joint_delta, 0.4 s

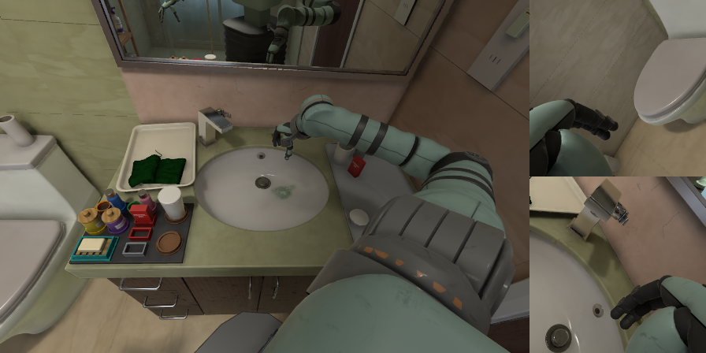R joints -12 72 14 117 71 -77 64, 395 -488 140, 1 0 -100, 94 -34 1, 50, tips 13 8 104, 18 70 105, 3 71 105. L joints 119 77 -146 135 -164 69 -67, 399 327 138, 0 0 -100, -87 -50 0, 81, tips 13 10 103, 18 -89 104, 3 -90 105. Torso joints 275. Base. Head -46 45. Camera 95 -60 601, 42 -51 -75, -72 -69 7

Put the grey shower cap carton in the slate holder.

R376476636409540558378500t500500500i500500500m500500500 L502501499501501501499500 B500500500
